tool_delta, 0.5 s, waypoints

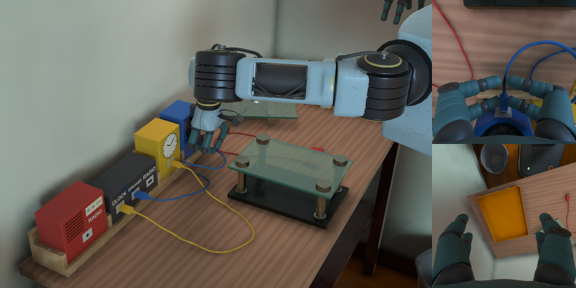R 511 521 1535, 0 100 0, -70 0 -71, 112, tips 19 -66 131, 19 66 131, -19 66 131, -19 -66 131. L -13 784 1233, 0 100 1, -48 1 -88, 5, tips 19 11 109, 19 -11 109, -19 -12 109, -19 12 110. Base. Camera 1599, 0 52 85, 100 -1 0

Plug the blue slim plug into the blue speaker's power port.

R500500500500500500500 L489500500500500500501t500500500m500513491r500487491 B500500500
